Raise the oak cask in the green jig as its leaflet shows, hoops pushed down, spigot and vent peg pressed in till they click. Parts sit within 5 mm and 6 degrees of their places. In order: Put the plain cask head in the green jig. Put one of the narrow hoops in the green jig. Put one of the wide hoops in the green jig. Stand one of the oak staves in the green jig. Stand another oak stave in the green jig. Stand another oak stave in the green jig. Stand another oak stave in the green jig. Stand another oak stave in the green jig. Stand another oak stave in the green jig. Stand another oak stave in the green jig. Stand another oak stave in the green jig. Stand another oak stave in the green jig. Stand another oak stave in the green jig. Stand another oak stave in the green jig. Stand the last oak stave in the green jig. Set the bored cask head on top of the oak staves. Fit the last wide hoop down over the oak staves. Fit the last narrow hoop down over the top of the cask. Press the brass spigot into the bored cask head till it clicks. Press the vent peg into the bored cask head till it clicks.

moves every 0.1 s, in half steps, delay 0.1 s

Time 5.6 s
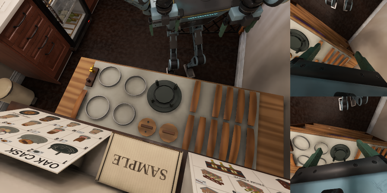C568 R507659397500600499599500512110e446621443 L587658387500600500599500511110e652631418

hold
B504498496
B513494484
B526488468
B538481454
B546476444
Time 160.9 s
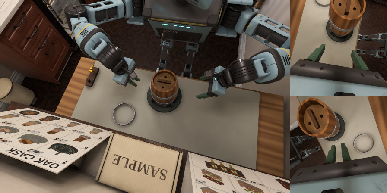C568 R469673333529596496450512414018e408630400 L546675326452587514528500596083e640646347

R456602471521522515500
R467614479516516510500e511538472 L500500500
R473612482513514510500
R480602483511512508500
R483594486510510507500
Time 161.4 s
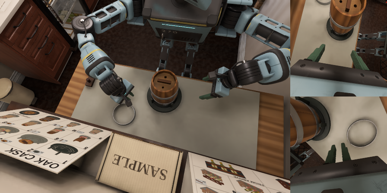C568 R458700326518598510434519428018e414638390 L548675325452587514528500596083e642646348

R484572490507508504500
R490548493504506504500
R496522496
R499506499
hold
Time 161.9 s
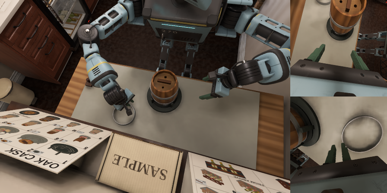C568 R455714324515598514429521432018e417646385 L548675325452587514528500596083e642646348

hold
R500500500
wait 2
R496520496500502500500
R493542493501506499500
R494550494
R499544496500502500500
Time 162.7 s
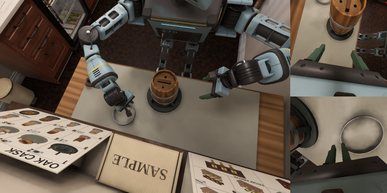C568 R455718323516598514428521434018e417649384 L548675325452587514528500596083e642646348

R504540501
R506534506e503506497
R503520503e501504499
Re500502500
hold
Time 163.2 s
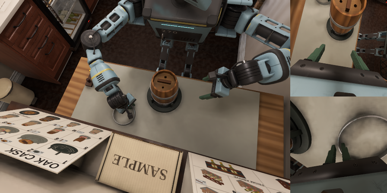C568 R455728323516598514427521434018e418653383 L548675325452587514528500596083e642646348

hold
R501500501500502500482
hold
R500500500500500500500
hold
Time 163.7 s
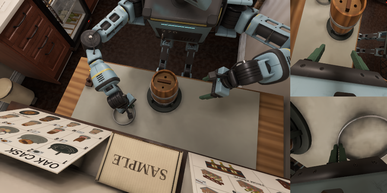C568 R455728323516598514427521435003e418653383 L548675325452587514528500596083e642646348

R500496500
R500476500
R503450500
R510420504499496501500
R520398514499492501500
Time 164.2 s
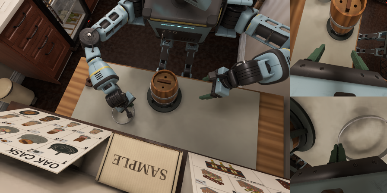C568 R455721323516598514427521435002e417650384 L548675325452587514528500596083e642646348

R533388521500486500500
R543390528500482500500e509442508
R548390531500480500500e514438508 L500500500
R547390532500480500500e518440507
R551392533500478500500
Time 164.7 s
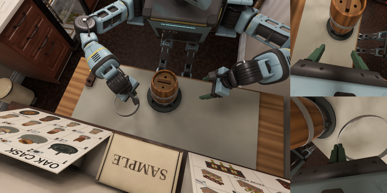C568 R466691330513598516438521424002e418635387 L548675325452587514528500596083e642646348

R557398536501478501500
R574414542501478501500
R590438549500476500500
R601466554500474500500e542468488
R605486556501476499500e548472485
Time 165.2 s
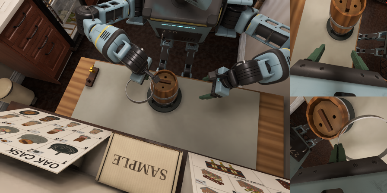C568 R486668342509598518456520413002e426623387 L548675325452587514528500596083e642646348

R602498553501478499500
R594502547500480500500
R565512533500486500500
R533522518
R510518507500498497500
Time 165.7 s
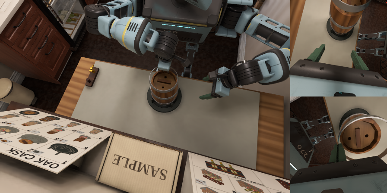C568 R509670354506598520472521406002e440618381 L548675325452587514528500596083e642646348

R501508501
hold
R500498500499500501500
R499498499
hold
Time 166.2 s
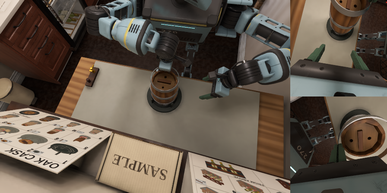C568 R510671354506598520472521406002e439619381 L548675325452587514528500596083e642646348

hold
hold
R503506497500510500500
R507512496501518501500
R507516496501516501500
R504518496500512500500
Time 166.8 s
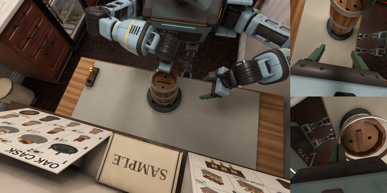C568 R510673354507598520465521409002e440619381 L548675325452587514528500596083e642646348

R501512499
R500504500500504500522
hold
hold
hold
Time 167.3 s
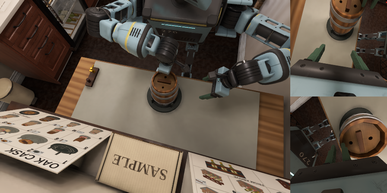C568 R511675353508598520460522411024e440620380 L548675325452587514528500596083e642646348

R500496500499498501540
R496478499499498499540
R487456496494500494540
R466436489486498486531e455480537
R445428482479496476500e424490552 L496500501
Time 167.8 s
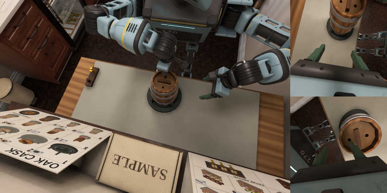C568 R509668352511598517461519410075e438618382 L548675325452587514528500596083e642646348

R421454475470494465500e389522565 L476498507
R405494471464492459500e369558573 L452498515
R415542475469494464500e386576568 L427498520
R436568479476496471500 L413494523499500501500
R459566488484496479500 L427496520
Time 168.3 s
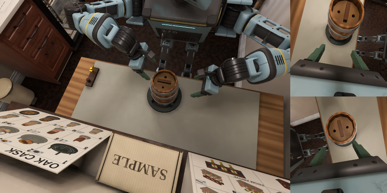C568 R486668345543590489471503404084e406631402 L533675330452587514528500596083e632643342

R474546492490498487500 L451496513
R490524496 L476498507
hold
R500500500500500500500
L500500500
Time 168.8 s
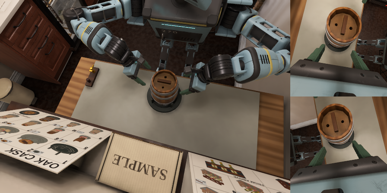C568 R483674344548587486472500404084e402638405 L527674331452587514528500596083e627642340

hold
hold
hold
R517502494 L486506509
R530508490 L469510514
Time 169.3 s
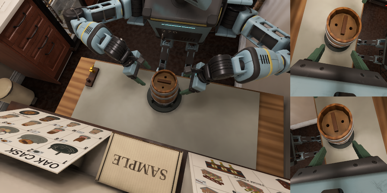C568 R483674344548587486472500404084e402638405 L526674332452587514528500596083e627642340

R532512490 L463512514
R530512490500498500500 L466514514e474492492
R521514493 L476516510500498500500
R511516497 L487516504
R504514499 L496516501
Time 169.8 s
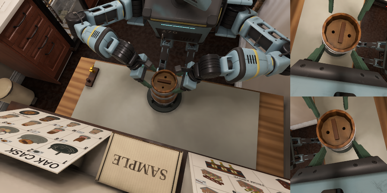C568 R490678342548587486473500404084e406638399 L518678335452587513527500596083e620641337

R500512500e500500500 L500514500
R499508499e500494503 L500510500
Re501500499
hold
R500502500
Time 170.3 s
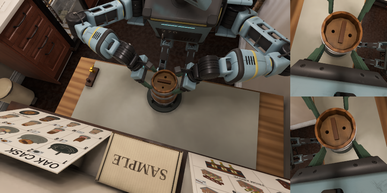C568 R490680342548587486473500404084e406638399 L518680335452587513527500596084e620642337

hold
hold
R490484502 L508488497
R477464506501502501460 L520472494
R459456513501508501460 L532456490
R442466522506516503460 L547454487
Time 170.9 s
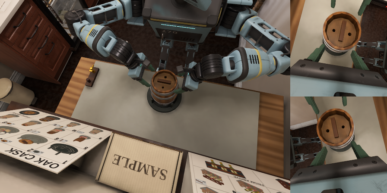C568 R485674343547587486470500405063e404637403 L522674334452587513527500596083e623641338

R420496533510528504469e464494565 L568476480
R404528541514540508500 L586502472
R399542543516546510500 L587516471
R397544545516548510500 L579520474
R397544545516548510500 L558516481
